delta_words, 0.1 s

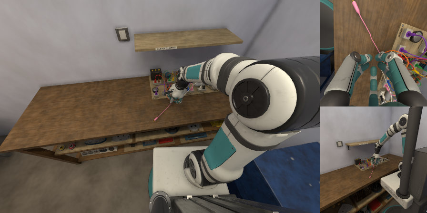R 95 586 484, -14 98 17, 51 -7 85, 23, tips 0 -19 147, 18 -6 147, 11 16 147, -12 16 147, -19 -6 146. Base. Camera 723, 0 81 58, 100 0 0

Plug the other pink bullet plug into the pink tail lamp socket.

R left 45 down 3 near 30 tipnear 3 cw 8 tipright 1 close 1t500500500i501500500m501501500r500501500l500500501 B500500500
